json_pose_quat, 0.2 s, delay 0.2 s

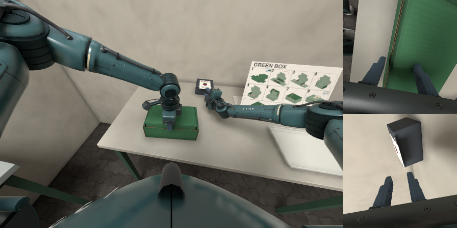R 708 -219 99, 98 14 -16, -18 8 -98, 29. L 450 4 111, 15 -2 -99, 98 -8 15, 57. Base. Head 0 45. Camera 110 0 504, 71 0 -71, 0 -100 0
{"right": {"position": [0.708, -0.219, 0.099], "rotation": [0.510, -0.549, 0.530, -0.398], "gripper": 0.029}, "left": {"position": [0.450, 0.004, 0.111], "rotation": [0.058, 0.733, 0.676, 0.051], "gripper": 0.057}, "base": [0.000, 0.000, 0.000], "head": [0.000, 0.785]}

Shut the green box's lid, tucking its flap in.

{"right": {"position": [0.726, -0.221, 0.093], "rotation": [0.500, -0.562, 0.520, -0.404]}, "left": {"position": [0.451, 0.004, 0.094], "rotation": [-0.019, 0.738, 0.675, -0.023], "gripper": 0.056}}
